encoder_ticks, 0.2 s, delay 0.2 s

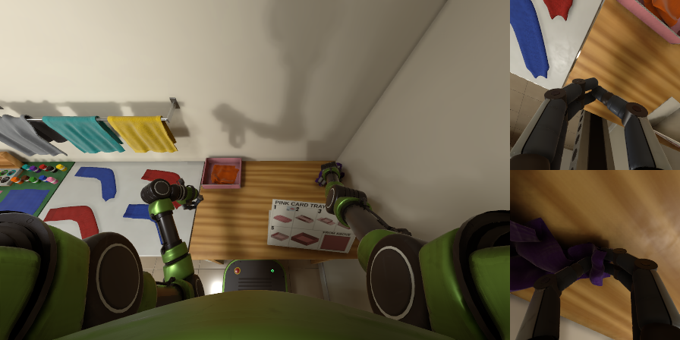R joints 19 35 25 -36 -26 -128, 629 -436 17, 0 0 -100, -74 67 0, 7, tips 0 -10 141, 12 13 144, -12 15 144. L joints 24 -11 122 41 -103 103, 396 282 222, 5 2 -100, 42 -91 0, 0, tips 0 4 143, 12 -4 146, -12 -4 146. Torso joints 769. Base. Head 0 57. Camera 102 0 981, 54 0 -84, 0 -100 0
2260,2447,2327,1640,1748,587,7,0,-10,141,12,13,144,-12,15,144,2317,1924,3440,2517,873,3218,0,0,4,143,12,-4,146,-12,-4,146,769,0,0,2048,2047,2701

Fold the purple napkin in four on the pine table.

2260,2452,2312,1633,1753,595,0,0,2,137,12,1,140,-12,1,140,2316,1925,3439,2516,874,3219,0,0,3,144,12,-3,146,-12,-4,146,769,0,0,2048,2048,2701
